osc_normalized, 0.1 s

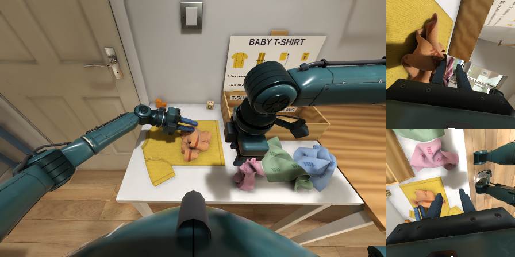R 339 -114 971, 14 0 -99, -99 1 -14, 40. L 561 1 854, 9 -92 -38, 3 -38 93, 26. Base. Head 0 45. Camera 111 0 1293, 71 0 -71, 0 -100 0

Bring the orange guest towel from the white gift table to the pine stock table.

[0.000, 0.000, 0.000, 0.000, 0.000, 0.000, 0.26, 0.002, -0.025, -0.008, 0.000, 0.000, 0.000, 0.53, 0.000, 0.000, 0.000, 0.000, 0.000]
